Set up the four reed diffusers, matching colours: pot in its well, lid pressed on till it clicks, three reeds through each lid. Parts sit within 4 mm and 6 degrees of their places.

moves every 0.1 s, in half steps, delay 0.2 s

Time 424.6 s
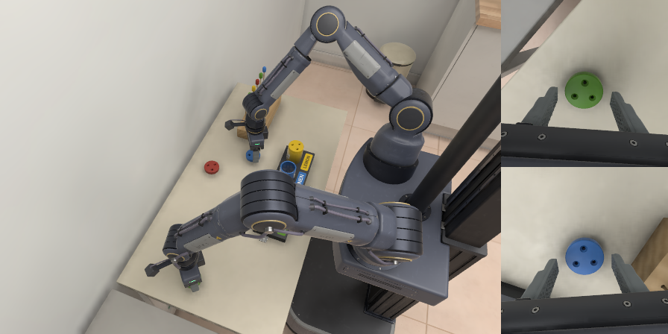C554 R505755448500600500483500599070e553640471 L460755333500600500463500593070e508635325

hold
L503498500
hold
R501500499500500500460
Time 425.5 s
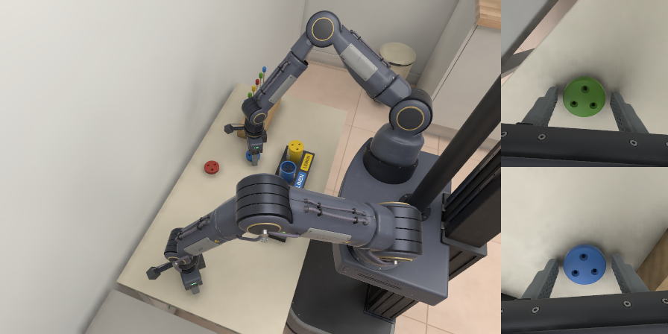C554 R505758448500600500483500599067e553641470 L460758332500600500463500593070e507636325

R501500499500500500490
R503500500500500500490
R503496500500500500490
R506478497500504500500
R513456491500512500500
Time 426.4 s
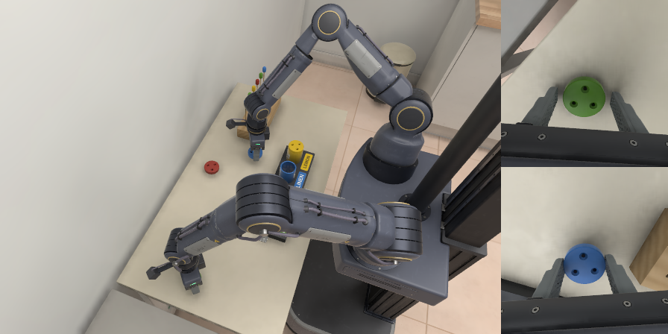C554 R509748444500600500495500600053e558629467 L460758332500600500463500593070e507636325

R571436439500534500500e546438470
R573442437499534499500
R568456441499528499500 L501498501
R561474448499524499500
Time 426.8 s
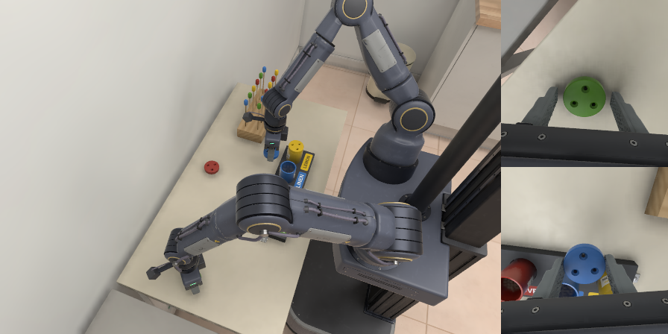C554 R524733431500600500519500598053e568615460 L461758332500600500463500593070e507636325

R541504467500516500500
R517526486500510500500
R506522497
hold
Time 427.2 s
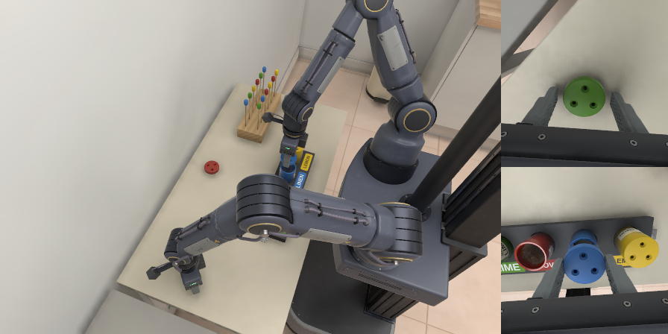C554 R534730422500600500534500594053e570611454 L461758332500600500463500593070e507636325

R503500500
hold
hold
R501510501
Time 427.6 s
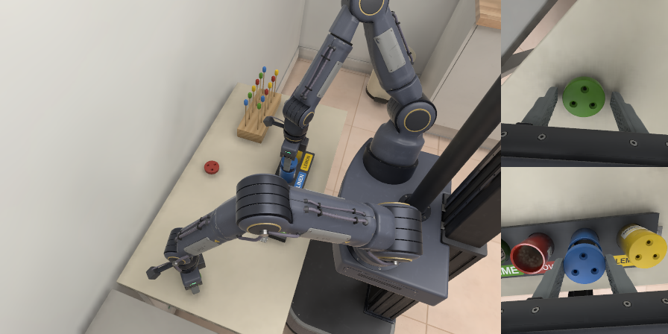C554 R534733422500600500535500594053e569611454 L460758332500600500463500593070e507636325

R501520501
R503526500
R503526500
R503526500
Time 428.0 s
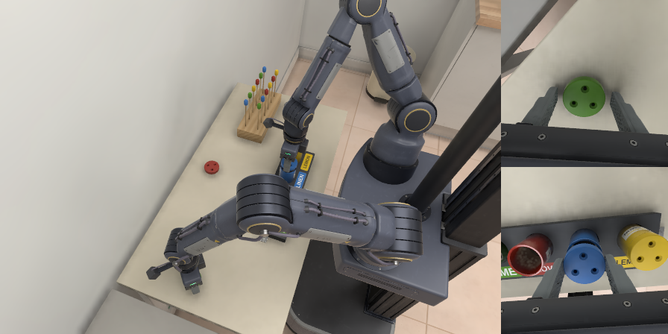C554 R534735422500600500535500594053e566613453 L460758332500600500463500593070e507636325

R501526501
R503524500
hold
R503512500
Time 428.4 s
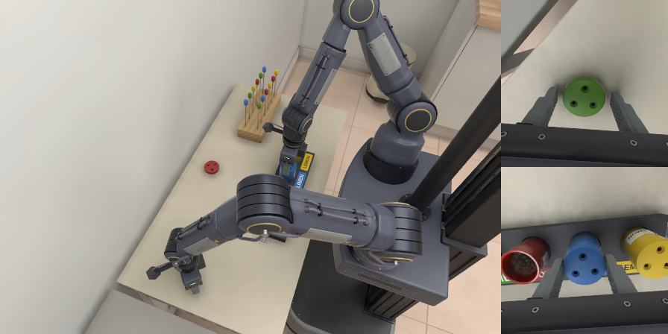C554 R534739422500600501535499594053e564614451 L461758332500600500463500593070e507636325

R503500500
R503498500
hold
hold
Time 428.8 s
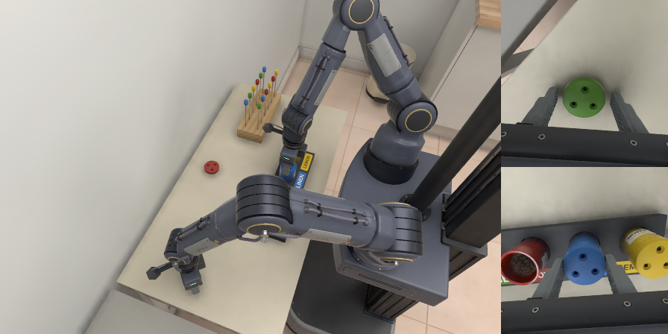C554 R534739422500600501535499594053e564614451 L460758332500600500463500593070e507637325

R503498500
R503498500497500500517 L503498500500500500460
L503498500500500500460
R501498499500500500500 L503498500500500500460
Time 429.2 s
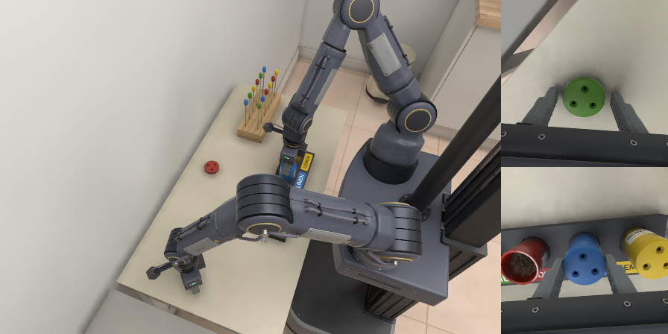C554 R534739422500600500535500594053e564614452 L460758332500600500463500593070e507636325

hold
hold
L501498501500500500460
R503496500 L503496503500502500490
